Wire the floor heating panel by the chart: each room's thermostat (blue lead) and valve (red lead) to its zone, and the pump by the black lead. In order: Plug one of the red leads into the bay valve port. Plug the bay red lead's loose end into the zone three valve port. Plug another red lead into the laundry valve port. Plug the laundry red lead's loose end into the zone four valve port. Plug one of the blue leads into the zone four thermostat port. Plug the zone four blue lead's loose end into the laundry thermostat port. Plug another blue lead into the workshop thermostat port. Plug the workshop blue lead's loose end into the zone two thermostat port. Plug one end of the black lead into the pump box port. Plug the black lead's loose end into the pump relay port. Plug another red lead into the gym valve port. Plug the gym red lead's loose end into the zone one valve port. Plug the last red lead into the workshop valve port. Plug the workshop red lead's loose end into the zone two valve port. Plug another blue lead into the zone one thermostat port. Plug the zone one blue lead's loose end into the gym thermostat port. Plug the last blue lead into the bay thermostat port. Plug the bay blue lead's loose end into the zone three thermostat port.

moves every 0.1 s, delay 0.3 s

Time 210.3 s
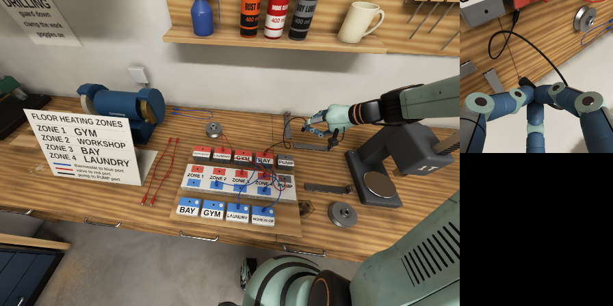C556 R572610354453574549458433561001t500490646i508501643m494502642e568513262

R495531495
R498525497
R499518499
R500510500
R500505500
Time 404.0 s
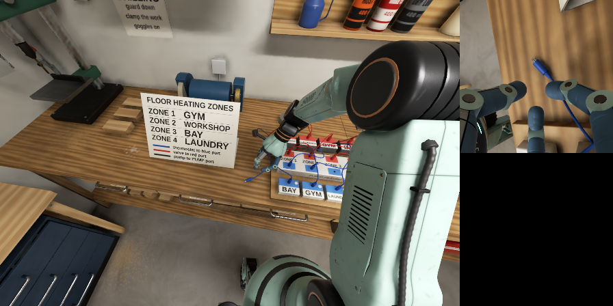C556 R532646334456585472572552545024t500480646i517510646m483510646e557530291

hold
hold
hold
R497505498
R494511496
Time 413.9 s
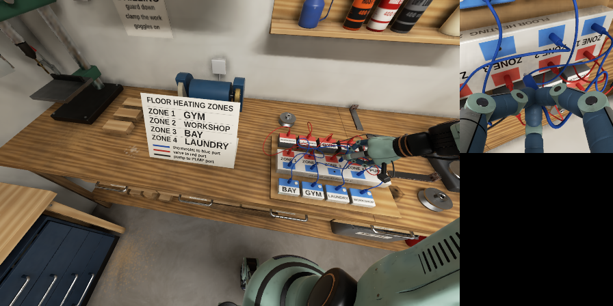C556 R611625330466586539436449558000t500492644i507502641m492501641e580515260

R500517499
R500511500
R500506500
hold
hold
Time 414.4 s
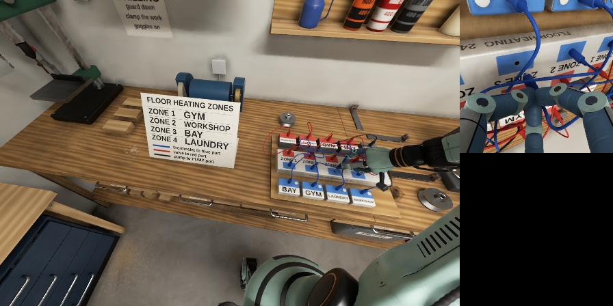C556 R614637329461584538433446551000t500492644i507502641m492501641e591522266

hold
R500502499500500499500
R500505499501500498500
R500507499501500498500
R500507499501500498500
R500507499
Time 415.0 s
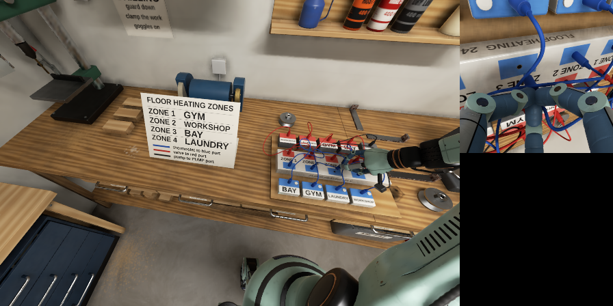C556 R614638329462584538432447551000t500492644i507502641m492501641e591523267

R500506499
R500505500
R500503500
Rt500492504
Rt500486505
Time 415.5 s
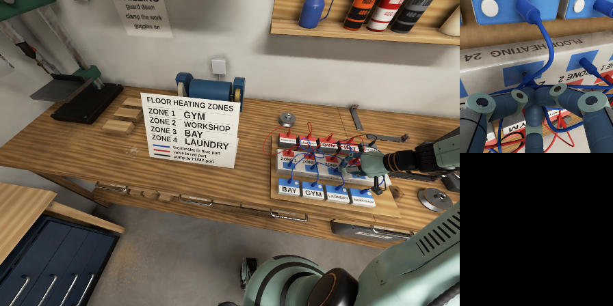C556 R614642329464585539431448550000t500492644i507502641m492501641e592524268

Rt500481506
Rt500482505m515496490
Rt500499501i485496491m515497491
Rt500509498
hold
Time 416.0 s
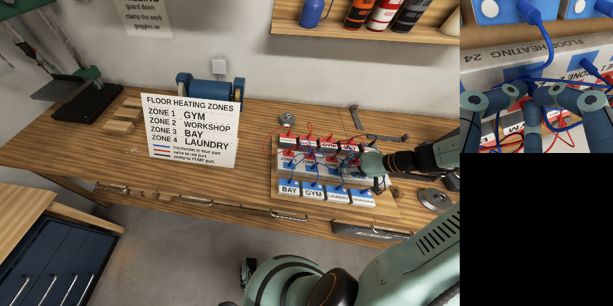C556 R614642329464585539431448550009t500478649i508500640m492499641e592524268

hold
hold
hold
R500503501
R500505501
R500506501
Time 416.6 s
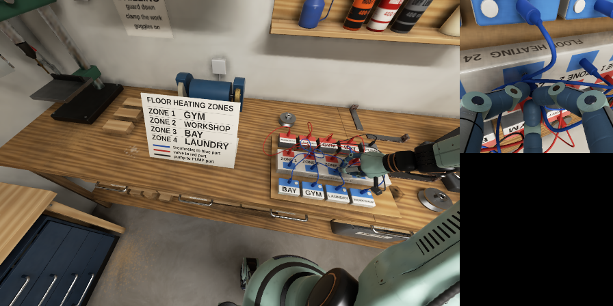C556 R614642329464585539431447550005t500484648i507500640m492499641e592524268

R500507500
R500508500
R500508500
R500507500
Rt500502499
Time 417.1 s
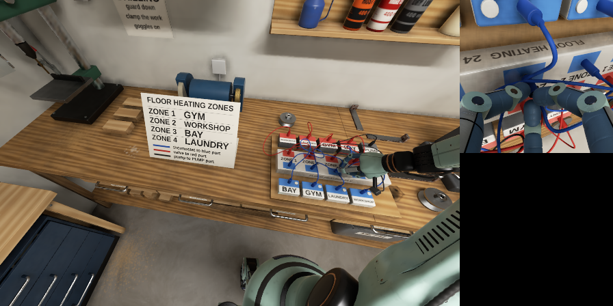C555 R614643329464585540431447550005t500484648i507501640m492500641e593524269

hold
Rt500502499
Rt500502499
R500502500t500503498
R500500500t500504498
R500498500
R500498500
R500498500
Rt500500501
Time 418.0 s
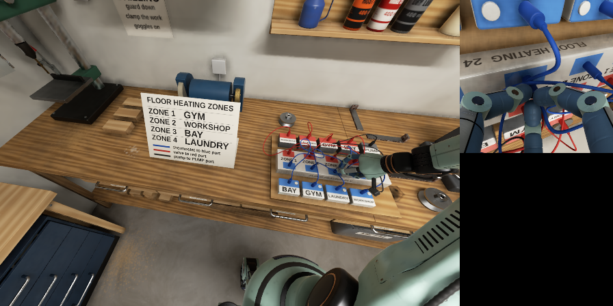C556 R614644329464585539431447550003t500487646i507501640m492500641e593525269

Rt500499501
hold
Rt500494499i507508505m493508505
Rt500493499i513512507m487512507
Ri515514507m485514507
Rt500498500i509507504m491509504
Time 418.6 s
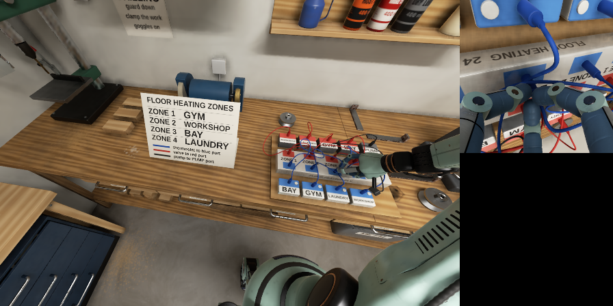C556 R614643329464585539431448551004t500486647i507500641m492499641e593524268

Ri501501500m499502500
Ri497497498m504498498
Rt500504498i491494496m510494495
Rt500508496i488492494m513492493
R502497499t500510495i487492493m514492493
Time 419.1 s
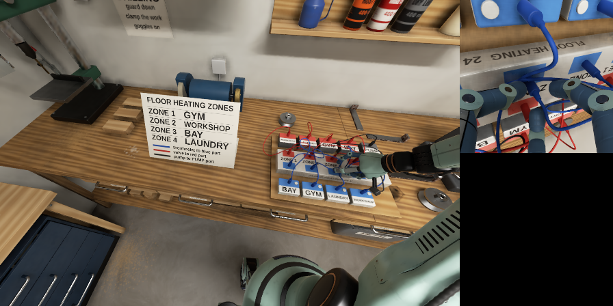C556 R614643329464585539431448550028t500480646i519512647m480512648e592524268

R503493497t500497502i505503502m495503503
R505487495i509506505m490506505
R504489495i510507505m488507505
Ri504503502m495503502
R500500500i501500500m499500500
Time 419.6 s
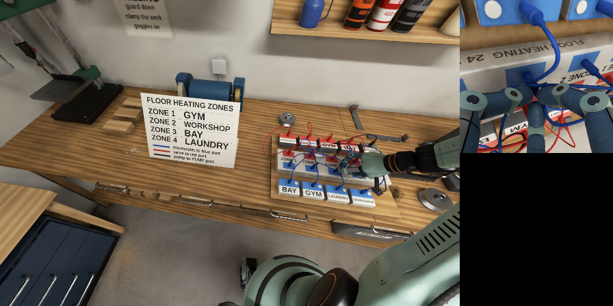C556 R615641328464585539431448550011t500485644i511506643m489506644e592524268

Rm501499500
hold
R500499500m501500500
R505487495
R511471488
R514464483
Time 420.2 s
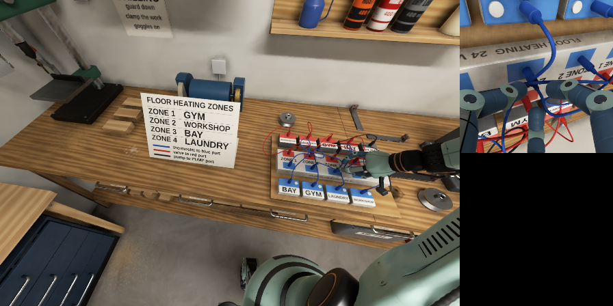C556 R616639327464585539431448551024t500480646i517510646m482510647e591522266

R514468481499500499500
R516474477497500499500
R519478472496500498500
R521482467495500497500
R523484463494500496500
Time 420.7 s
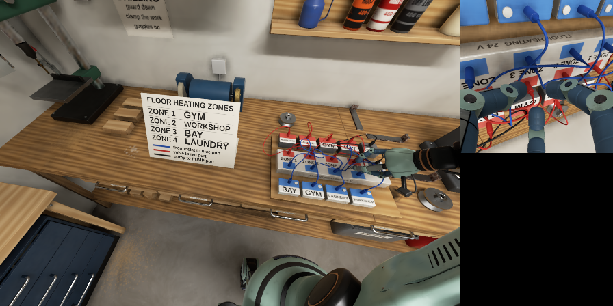C555 R621626321465585539431449551024t500480646i517510646m482510647e587517259

R517490472495500497500
R507497488
hold
hold
R509494483497500498500t500497500i502501500m498501500
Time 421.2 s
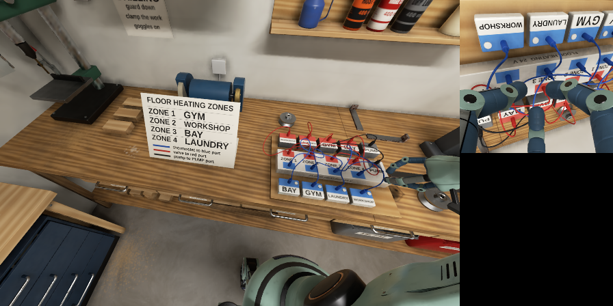C555 R632616304470590532429457555024t500480646i517510646m482510647e585514251

R520488466494500497500t500485500i512507500m488507500
R524486459493500496500t500475500i521513500m479512500
R524487460493500496500
R521488465494500496500
R517490471495500497500
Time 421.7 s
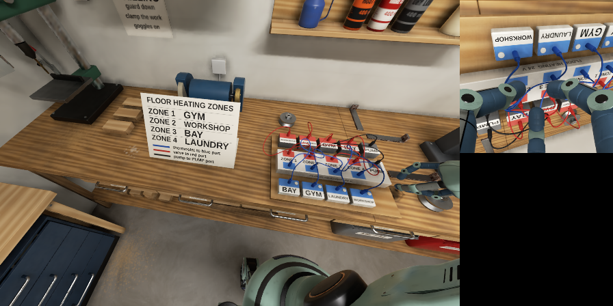C556 R636614296472592527428461557031t500476647i520511646m480512647e584513248

R512493479496500497500i502501500
R508496487497500498500
R504498495
hold
R500500500
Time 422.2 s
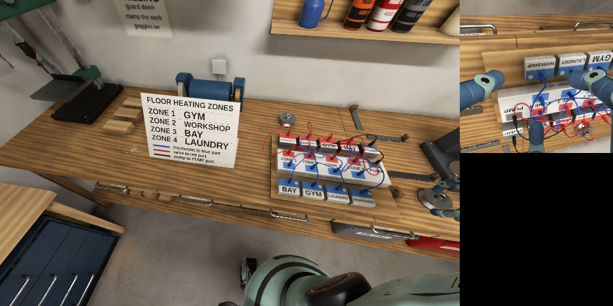C556 R646608278478596519426471561073t500455646i538523646m462522647e584512244

hold
hold
hold
hold
hold
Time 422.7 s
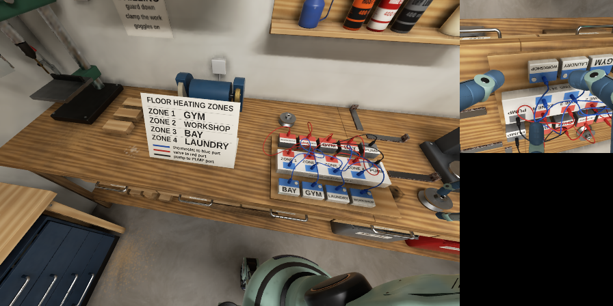C556 R647608277479596517426473561073t500455646i539523647m461522647e584512244

hold
hold
hold
hold
hold
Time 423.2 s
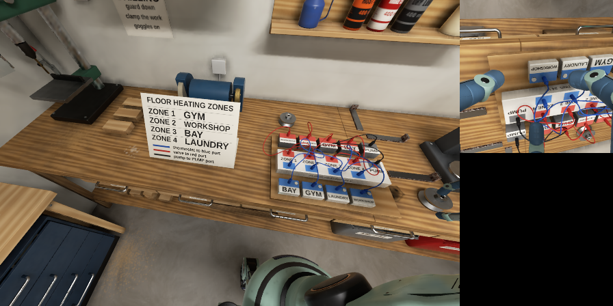C556 R647608277479596517426473561074t500455646i539523647m461522647e584512244

done
